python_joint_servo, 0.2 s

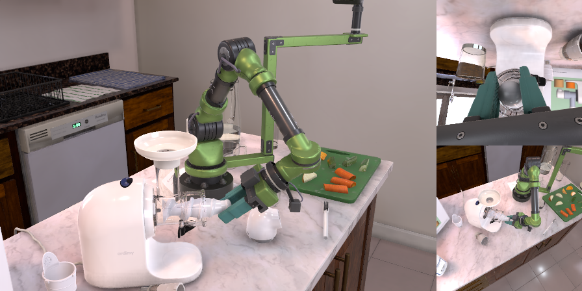R joints -7 34 8 97 -78 106 94, 374 -62 1191, -29 -73 -62, 96 -19 -22, 30. Camera 1211 -335 1674, -90 28 -35, 30 95 -1
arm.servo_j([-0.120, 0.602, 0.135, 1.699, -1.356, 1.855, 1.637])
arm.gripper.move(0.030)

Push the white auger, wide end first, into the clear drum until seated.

arm.servo_j([-0.112, 0.626, 0.110, 1.668, -1.363, 1.909, 1.508])
arm.gripper.move(0.000)
